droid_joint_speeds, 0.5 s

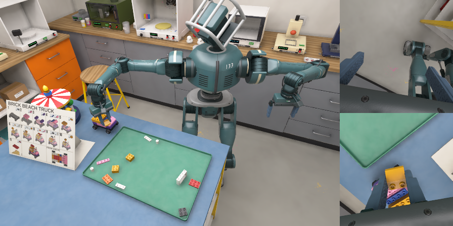R joints 101 105 -96 98 -91 94 -53, 285 -590 111, 1 1 -100, 71 -70 0, 30. L joints 134 96 -120 144 -81 102 -130, 249 328 147, 0 1 -100, 0 -100 -1, 110. Torso joints 384. Base. Camera 1116 -137 906, -75 -9 -66, -8 100 -5

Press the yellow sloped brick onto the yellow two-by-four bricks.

[0.02, 0.24, 0.07, -0.41, -0.09, 0.07, -1.41, 0.82, -0.01, 0.00, -0.01, 0.00, -0.01, -0.01, 0.00, 0.00, 0.004, 0.000, 0.000, 0.000]
